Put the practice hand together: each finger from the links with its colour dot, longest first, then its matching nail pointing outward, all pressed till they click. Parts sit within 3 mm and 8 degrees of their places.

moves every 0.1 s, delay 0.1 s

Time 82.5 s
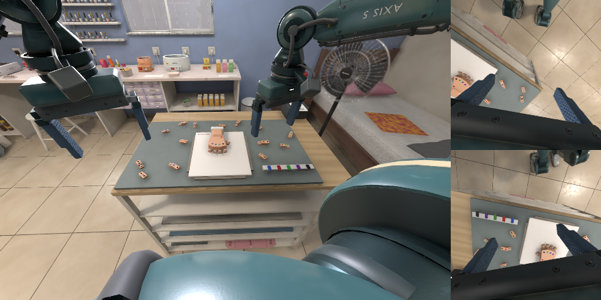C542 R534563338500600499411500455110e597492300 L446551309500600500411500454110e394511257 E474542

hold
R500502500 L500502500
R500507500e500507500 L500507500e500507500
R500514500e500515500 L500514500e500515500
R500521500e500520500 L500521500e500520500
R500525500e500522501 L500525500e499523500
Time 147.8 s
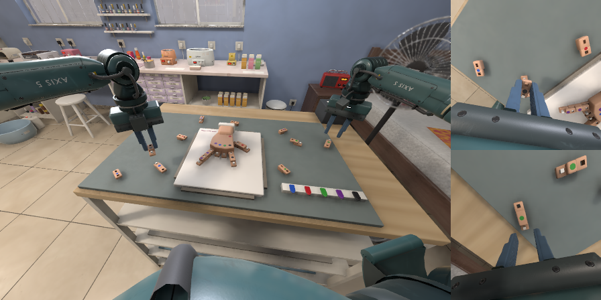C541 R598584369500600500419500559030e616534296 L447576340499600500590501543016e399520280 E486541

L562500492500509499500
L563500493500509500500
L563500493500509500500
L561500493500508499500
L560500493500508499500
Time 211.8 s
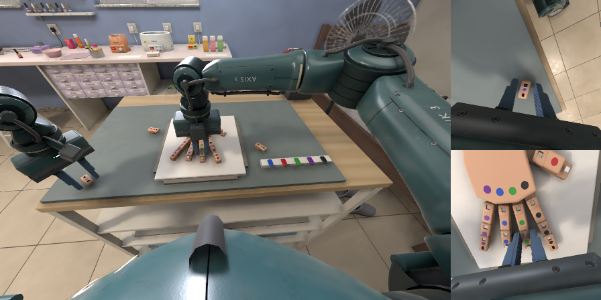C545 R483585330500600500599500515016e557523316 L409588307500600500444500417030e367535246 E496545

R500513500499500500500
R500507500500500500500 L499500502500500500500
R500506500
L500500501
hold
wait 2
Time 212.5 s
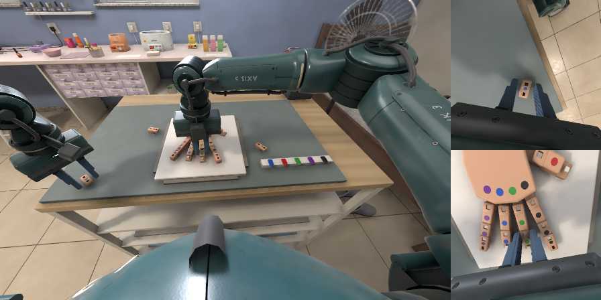C545 R483585329500600500599500515016e557523316 L409588307500600500444500417030e368535245 E496545

hold
L500501501
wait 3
R500505500500500500510 L500501500500500500470
R500505500500500500504
R500505500
hold
hold
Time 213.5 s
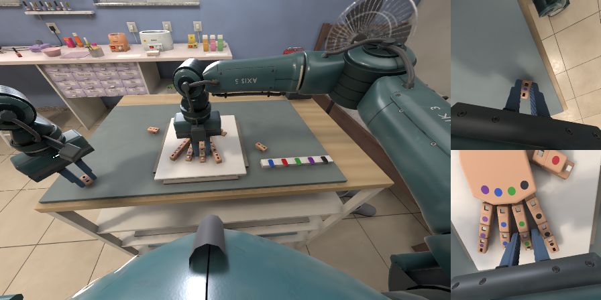C545 R484586329500600500599500515020e557524315 L409588307500600500444500417016e368535245 E496545

hold
R500493500
R500482500e500487497
R506479501501490500500
R516487503501472500500
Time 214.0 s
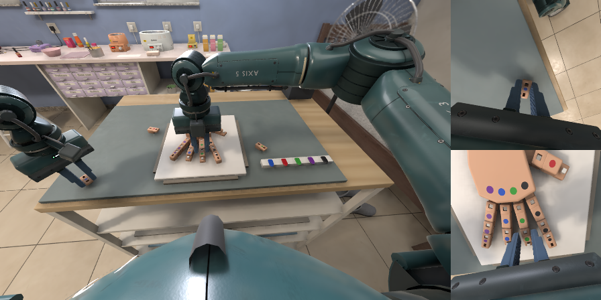C545 R484581329500600500599500517020e558521315 L409588307500600500444500417016e368535245 E496545

R523495505500459500510 L500494501
R524500505500455500500 L500485501
R523500504500454500500 L504477501500495500500
R521500504500454499500 L511472502500485500500
R520501504501454499500 L524474506500474500500
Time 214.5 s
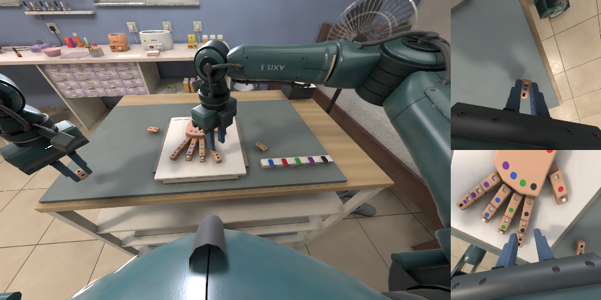C545 R495579332500600500559500581030e568522314 L411581308500600501449501414016e368534246 E496545

R519501504501454500500 L539483510500465500500e511485534
R518500504500455500500 L547492512500460500500e515483539
R518500504500455500500 L547498512500457499500
R518501504500455500500 L544500512500456499500
R518500503500455500500 L544501511500456499500
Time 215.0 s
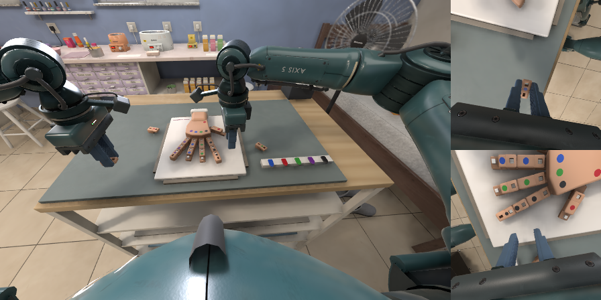C545 R505579334500600500478500598030e577525313 L432574314500600500516500401016e375527263 E496545

R517500503500454500500e514502496 L544501511500456499500
R517500503501454500500e513502496 L543500511500456499500
R518501504501455499500e515503495 L544500512500457499500
R519501504500454499500e514504495 L548500512501457499500
R519500504500454500500e515503494 L546500512500461500500
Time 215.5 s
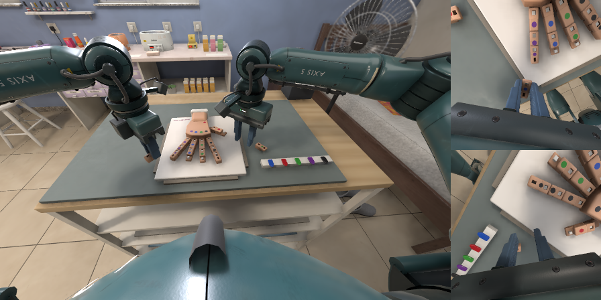C545 R515579336500600500412500547030e586527311 L457575320500600500583500444016e389522283 E496545

R519500503500455500500 L540501510500468500500
R520500504501454500500 L530505508500476500500
R521501504501454500500 L518510505501484499500
R521506504500455499500 L509510502501491499500
R518513504500457499500 L503505501
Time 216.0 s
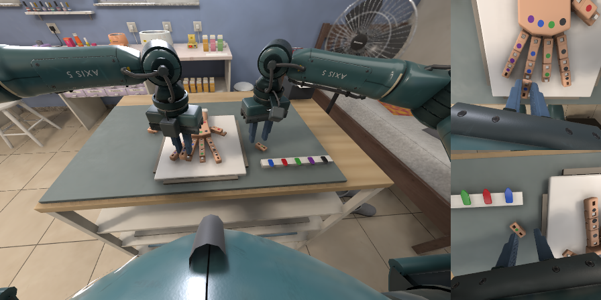C545 R526579338499600500407500464030e594530307 L473577325500600500599500488016e404520294 E496545

R512513503500467500500
R506507501500484500500
hold
hold
hold
hold
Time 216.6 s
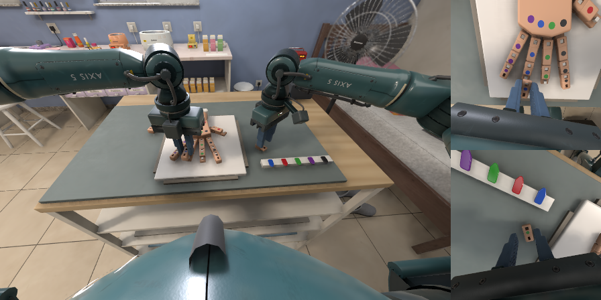C545 R530584339500600500427500432030e598533305 L474578325500600500599500489016e405520295 E496545

hold
L500499499
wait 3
L499508499500499500500
L499514499
L499514499
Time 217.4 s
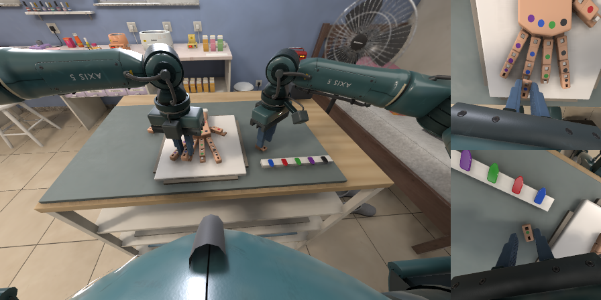C545 R530583339500600500427500432030e598533305 L473579324500600501599500490016e405520295 E496545

L500509500
L500506500
L500504501
L500503501
L500503501
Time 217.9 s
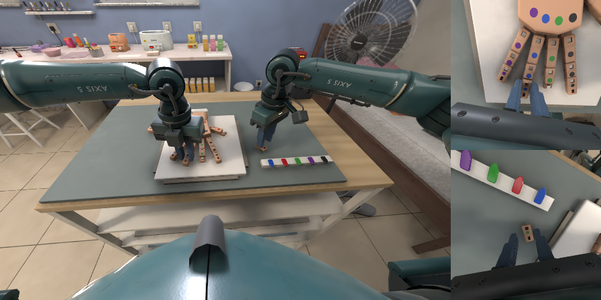C545 R530583339500600500427500432030e598533305 L473584324500600501600500490016e404523295 E496545

L500502501
L500503500
hold
hold
R499504498 L500509500499500500500
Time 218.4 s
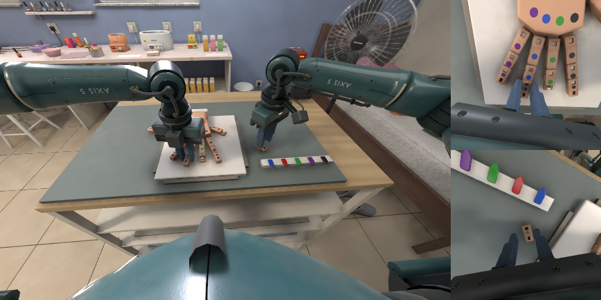C545 R530583339500600500427500432030e598533306 L473585325500600501600500490016e404523295 E496545

R498507496 L500515500498500500500
R499511498 L500518500
R500513501 L500520500497500500500
R500509501
hold
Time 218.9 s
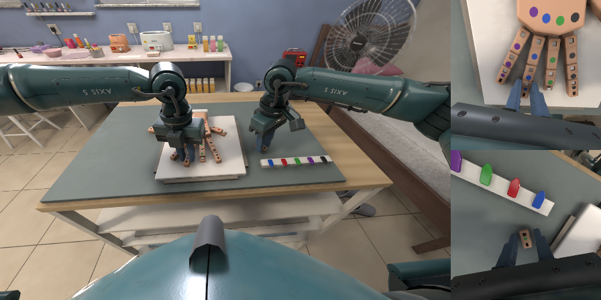C545 R530588338500600500427500432030e598535306 L473585325500600500600500490016e405524296 E496545

R500501502
L499518500
L499512500499500500500
L499507500500500500500
L499505500
hold
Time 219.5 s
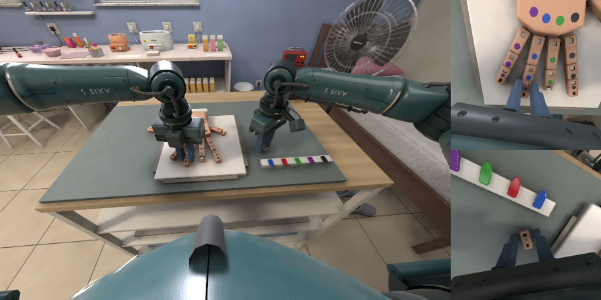C545 R530588338500600500427500432030e598535306 L473585325500600500600500490016e404524296 E496545

hold
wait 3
R499501501
R499502501
hold
hold
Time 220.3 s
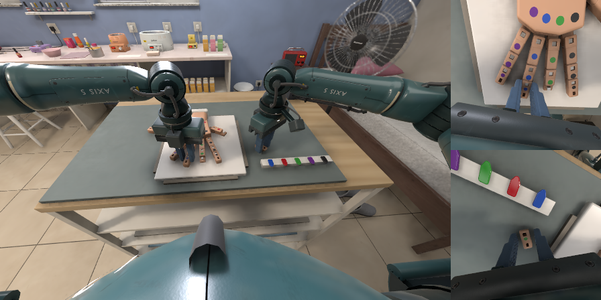C545 R530588338500600500427500432030e598535306 L473585325500600500600500490016e404524296 E496545

hold
R500500500
R500499500500500499470 L499505500500500500510
L499505500500500500507
hold
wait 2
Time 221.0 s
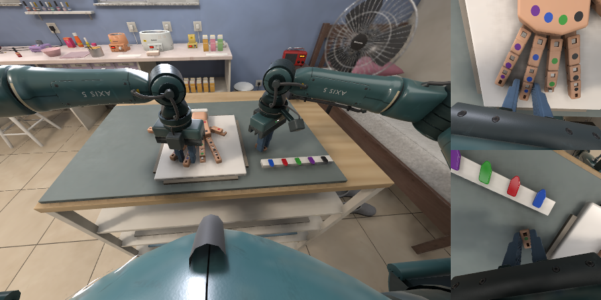C545 R530588338501600500427501432017e598535306 L473586324500600500600500490023e404524295 E496545

hold
R500499500 L500498500
R500491500 L500488500e502491499
R499481500500503501500 L499478501500502500500
R494476498500518501500e496485501 L491476509500511501500
R490477496499534500500 L482480519500522500510
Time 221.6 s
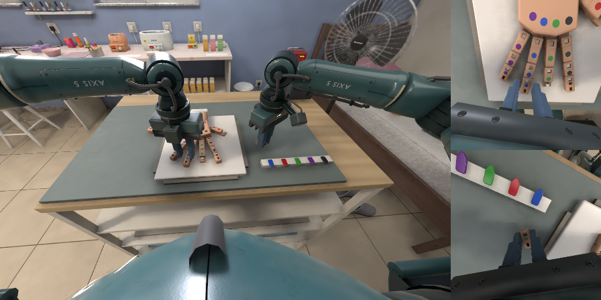C545 R529583338500600500423500436016e598533306 L473580325500600500599500487023e404521295 E496545

R484483495499541500500 L473489528500533500500
R480490494500543500500 L467497534500541500500
R480495493500543500500 L466501535500545501500
R480498493499543500500 L467501534500546501500
R481500493499543501500 L469500533500546500500
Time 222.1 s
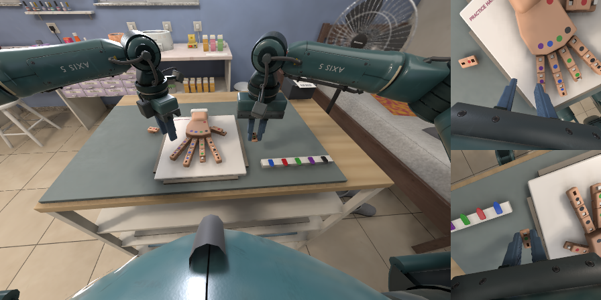C545 R520576335500600500400500508016e592527308 L457576341500600500568500427033e400523293 E496545

R482501494500543500500e487493504 L468500533501545500500e500504502
R482500494500543500500 L467503534501545500500e503503503
R482499494500543500500 L468508534501543501500
R483500494500543501500 L476516525500534501500
R483500494500543501500 L486521515500524500500
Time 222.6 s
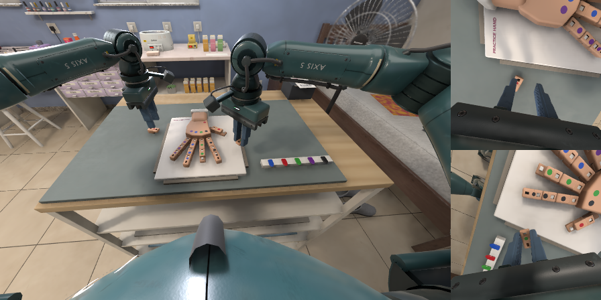C545 R510576331500600500437500577016e584524311 L439578359500600500495500400033e401527294 E496545

R483500494499543500500 L494516507501513500500
R483500495499543500500
R483500494500543500500
R483500494500543500500e485492502
R482500494500543500500e484490501 L501500500500500500500
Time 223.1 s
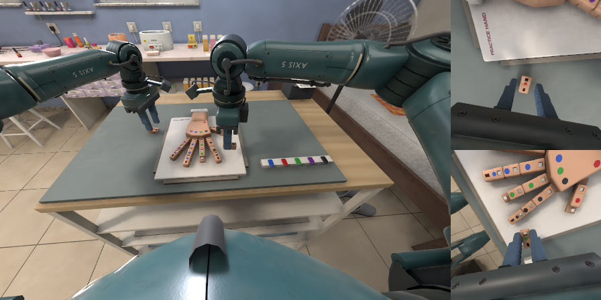C545 R501576328500600500512500599016e576522313 L436584361500600500478500402033e402530295 E496545

R482500494500543500500e484491501
R481500493500543500500e483492501
R480500493500543501500
R478501493500543501500
R478502493499542500500 L500500500
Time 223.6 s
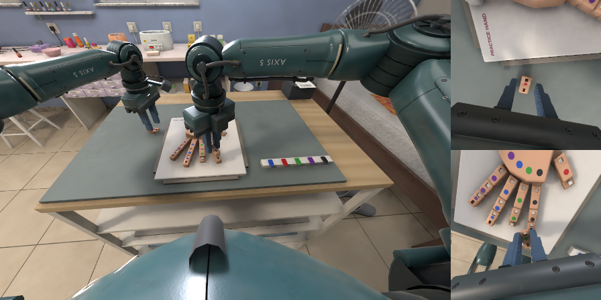C545 R491576324500600500580500560016e567517313 L437584361500600500478500402033e402530295 E496545

R482507494499536500500
R489511496500527500500
R495508498500515500500
hold
R500500500500501500500
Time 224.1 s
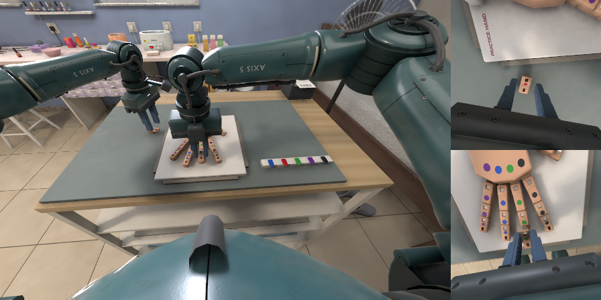C545 R484580322500600500599500515016e559516314 L437584361500600500478500402033e402530295 E496545

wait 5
R501499499
hold
R500500500
hold
hold
R500505499
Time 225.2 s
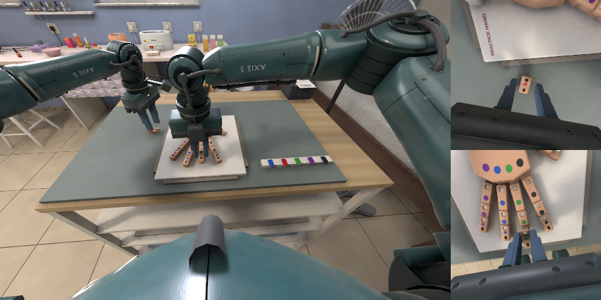C545 R484579322500600500599500514016e559516314 L437584361500600500478500402033e402530295 E496545

R501510499
R501510499
R500508500
R500506500
R500504501
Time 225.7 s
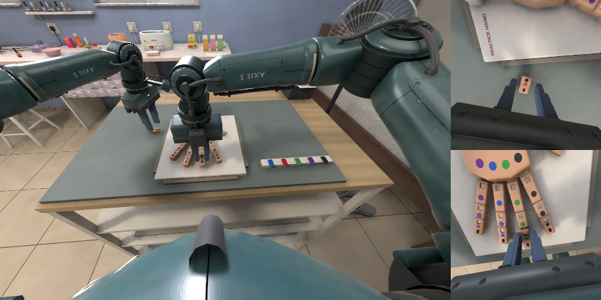C545 R485583321500600500599500514016e559518314 L437584361500600500478500402033e402530295 E496545

R500503501
hold
R500502500
R500503500
hold
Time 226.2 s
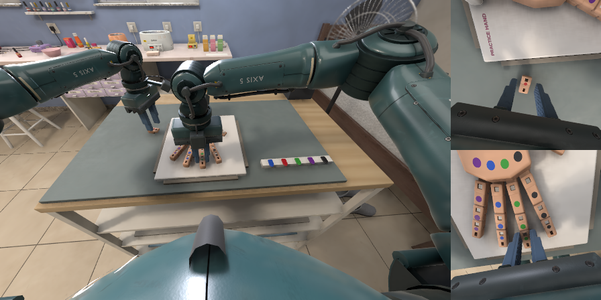C545 R485585322500600500599500514016e559519315 L437584361500600500478500402033e402530295 E496545

hold
R500509500499500500500 L499503500500501500500
R500515499498500500500 L499506500
R500518499 L499511501
R500519499498500499500 L499515501
R500520499 L499511501
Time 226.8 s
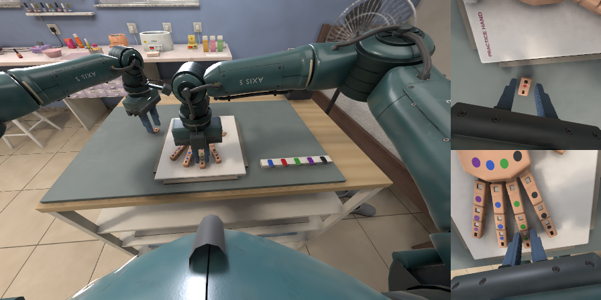C545 R484585322500600500599500514016e559520315 L436587362500600500477500403033e402531296 E496545

hold
L500501502
R500519499
R500513499499500500500
R500507499500500500500
R500506499
hold
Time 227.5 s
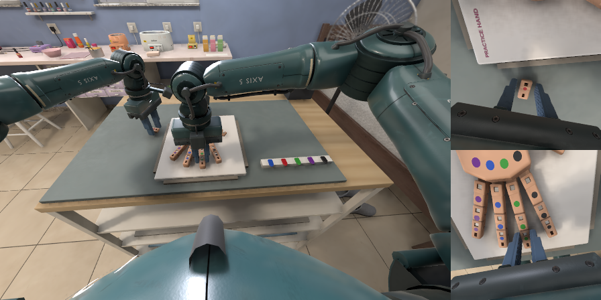C545 R484585322500600500599500514016e559519315 L436588361500600500477500403033e402532295 E496545

hold
hold
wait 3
L500502501
hold
hold
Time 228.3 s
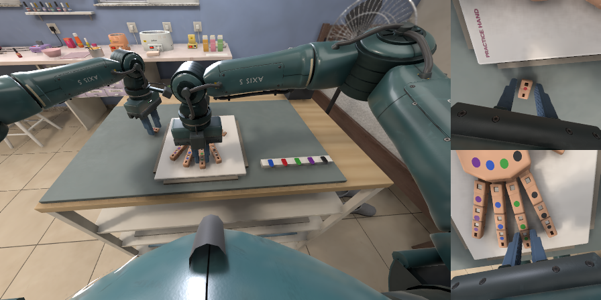C545 R484585322500600500599500514016e559519315 L436588361500600500477500403033e402532295 E496545

hold
R500505499500499500510 L499500500500500500467
R500505499500499500507
hold
hold
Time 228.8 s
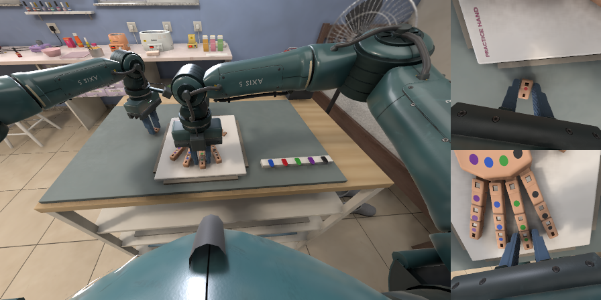C545 R485586321500600500599500515023e559520315 L436589361500600500477500403020e402532295 E496545

hold
hold
R500494500 L500495500
R500482500 L500486500
R509479501 L504476500500493500500
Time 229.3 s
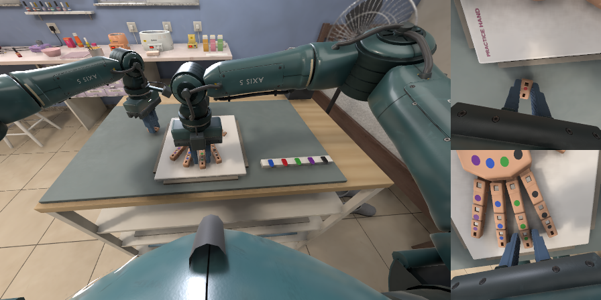C545 R485584321500600500599500515023e559519314 L436587361500600500477500403019e402532295 E496545

R523486501500501500500 L511470498500480500500
R539495502500501500504 L520472498500468500500
R550499503e548497491 L529481497500461500500
R558501504e554498486 L535490496499458500500
R560501503500501500500 L536496495500457500500
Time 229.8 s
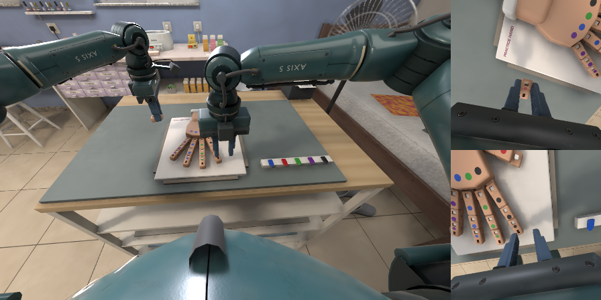C545 R503579323500600501599500514027e574516312 L446574360500600500528500404019e406526297 E496545

R560500503 L534499496500456500500
R560500504500501499500 L533500496500456499500e517493506
R561501504499501499500 L531500496500456499500
R561501503499501499500 L531500496500457500500
R561500503500502499500 L531501496500456500500
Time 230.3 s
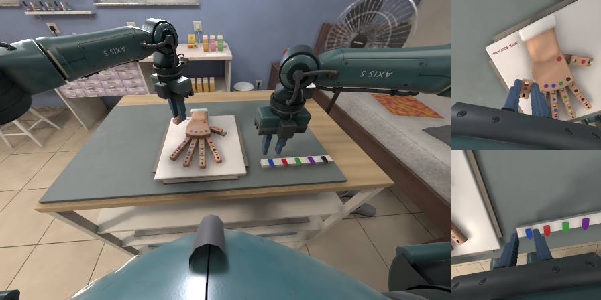C545 R536579325500600500599500512027e604519299 L464573358500600500589500454019e416522301 E496545

R561500503e538510462 L531500496500456500500
R559500503e533510462 L531500496500456499500
R556501503500501500500e527511464 L532500496500457499500
R547505502 L534501496500456500500
R532512502 L536500496500456500500
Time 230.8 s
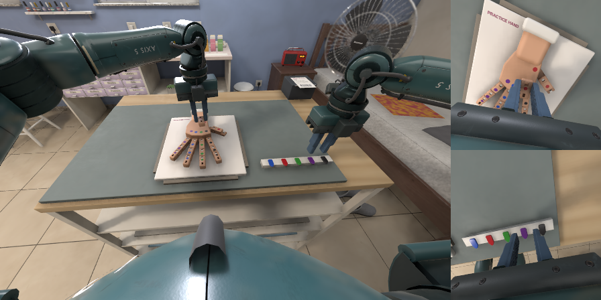C545 R567579327499600500600501509027e624525279 L482573356500600500594500533019e427520304 E496545

R518513501 L536502496500458500500
R507507500 L534506496500462500500
R501501500500500499500 L526511497500470500500
L515515498500478499500
L507513499500487499500
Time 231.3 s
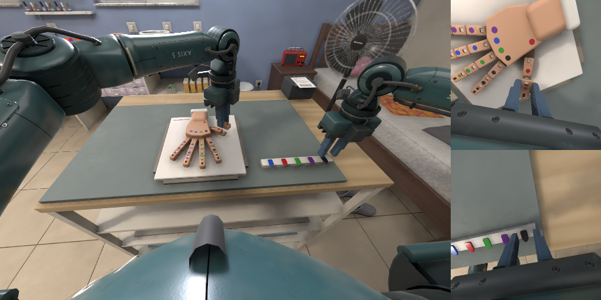C545 R574583327500600500600500510027e627528273 L499577355500600500552500585019e442520306 E496545

L502506499500495500500
hold
L500500500
hold
L501503500
L501507500
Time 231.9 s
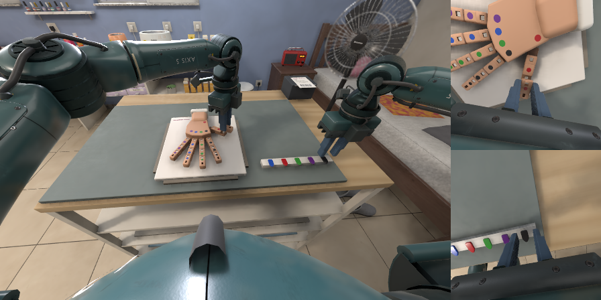C545 R574583327500600500600500509027e627528273 L500579354500600500546500589019e443522306 E496545

L501509499
L501509499
L500507500
L499505501
L499503501
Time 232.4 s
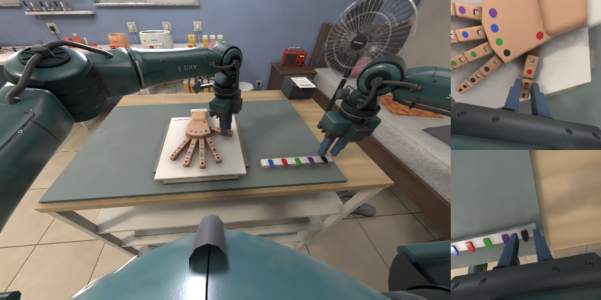C545 R574583327500600500600500510027e627528273 L500583354500600500546500589019e443524306 E496545

L499502501
L499502500
L500503500
L500503500
hold
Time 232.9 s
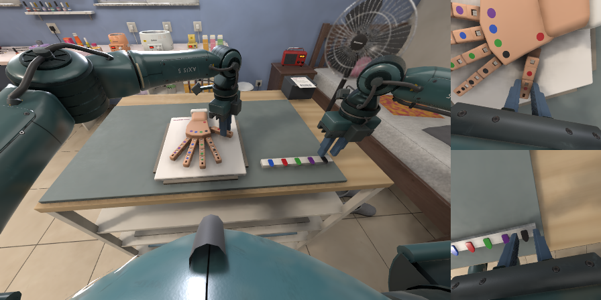C545 R574583327500600500600500510027e627528273 L500585354500600500546500589019e443524307 E496545

hold
R499503498 L500509500500500499500
R497507497 L500515500499500498500
R498511498 L500518500
R499513501 L500520500
R500510502 L500520500
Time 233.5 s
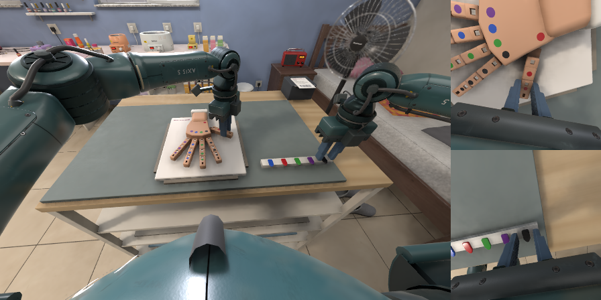C545 R573586326500600500600500510027e627529274 L500585355501600500545499589019e442525307 E496545

hold
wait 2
L499513500499500501500
L499507500500500502500
L499505500
hold
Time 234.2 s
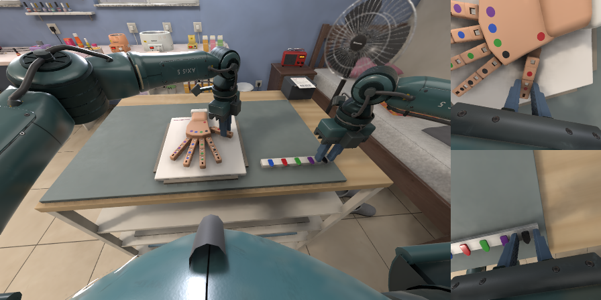C545 R573587326501600500600500510027e627529274 L500585355501600500545499589019e442525307 E496545

hold
R500501502
R500500502500500501473 L500505500499500501510
L499505500500500501507
hold
R500499500 L500500500500500501500
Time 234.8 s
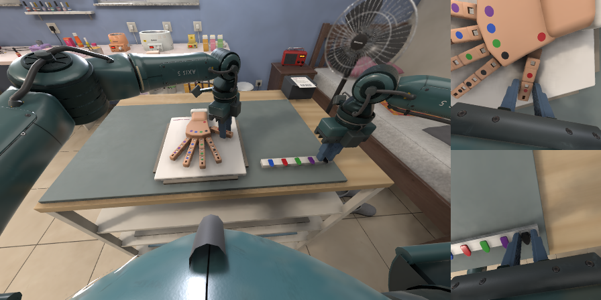C545 R573587326500600499600500509014e627529273 L500586354501600500545500589026e442525307 E496545

hold
R500500500
R500499500 L500498500
R500491500 L500488500
R499481500 L498478500
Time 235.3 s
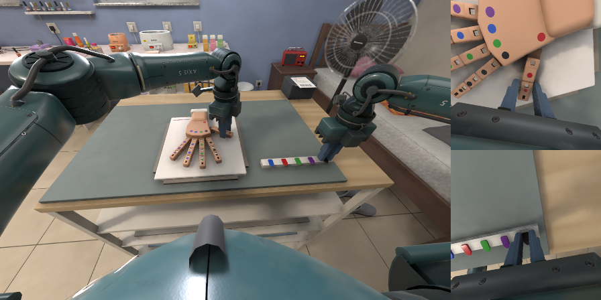C545 R573586326500600500600500510013e627529273 L500585354500600500545500589026e443525307 E496545

R491475499500498500500 L488476502
R480475499500497500500 L474480503500500500504
R463483499500496500500 L457487505
R449492498500495500500e476482532 L445494505
R442498498500494500500 L439498506
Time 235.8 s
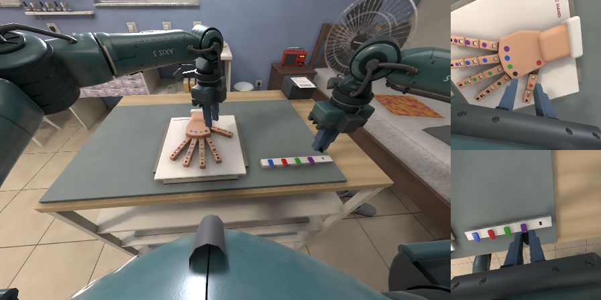C545 R561575325500600500599500514013e623525279 L486575356500600500545500589030e434520305 E496545

R440499498500494500500 L438498507
R440500498500493501500 L438498507
R440500498500493501500 L438497507
R440500498500493500500e454488531 L438497506
R441500498500493500500 L439498506
